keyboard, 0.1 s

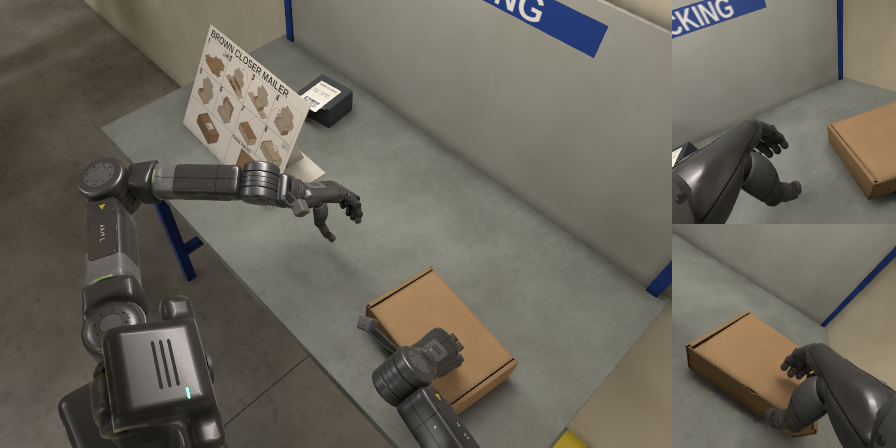R 171 982 420, -2 99 16, 78 -9 63, 58, tips 15 9 124, 21 85 125, 4 81 125, -12 85 122, -27 87 109. L 18 919 683, 35 92 -18, -77 17 -62, 51, tips 15 -14 125, 21 -79 125, 4 -79 125, -12 -80 122, -27 -81 110. Base. Camera 1107, 0 80 60, 100 0 0

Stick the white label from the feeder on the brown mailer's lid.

R> r2 L> x1
